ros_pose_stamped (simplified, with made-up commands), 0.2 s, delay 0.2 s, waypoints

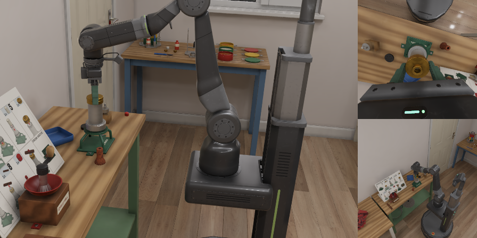R 522 -20 190, 0 0 -100, -32 95 0, 58. Base. Camera 89 1390 737, 8 -92 -39, -99 -11 5
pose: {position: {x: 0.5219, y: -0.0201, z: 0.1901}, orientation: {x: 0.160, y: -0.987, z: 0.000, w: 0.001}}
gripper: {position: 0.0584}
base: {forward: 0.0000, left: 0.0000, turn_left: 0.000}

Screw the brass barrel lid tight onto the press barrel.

pose: {position: {x: 0.5220, y: -0.0203, z: 0.1905}, orientation: {x: -0.097, y: -0.995, z: 0.004, w: 0.000}}
gripper: {position: 0.0484}
base: {forward: 0.0000, left: 0.0004, turn_left: 0.000}
